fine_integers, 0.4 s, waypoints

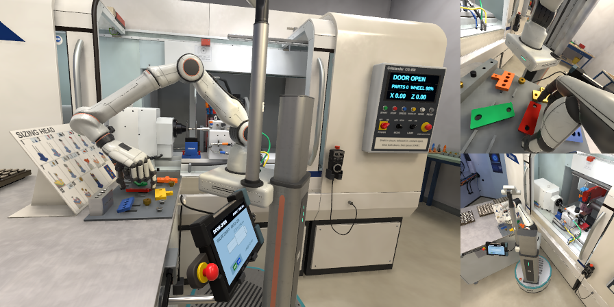R 335 369 961, 3 -14 -99, -88 -48 4, 66, tips 21 7 177, 21 127 178, 9 62 106, -14 57 94, -31 55 84. Base. Camera -393 911 1273, 49 -85 -20, -86 -51 4
33529,36930,96126,26083,-15446,1554,6644,2120,653,17667,2113,12668,17819,897,6186,10589,-1443,5686,9367,-3061,5502,8433,0,0,0

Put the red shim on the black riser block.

33476,36992,95291,26118,-15455,1584,6675,2112,476,17665,2112,12707,17817,897,6117,10536,-1456,5700,9364,-3037,5516,8422,8,-7,-10
